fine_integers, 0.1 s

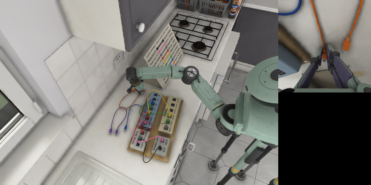R 815 -147 23, -12 -25 -96, 90 -44 0, 12. Base. Camera 453 706 1197, 25 -56 -79, -94 -34 -6
81507,-14688,2287,25266,15665,-3559,1185,0,0,0

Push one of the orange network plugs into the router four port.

81504,-14682,2527,25255,15705,-3579,19,1,16,0
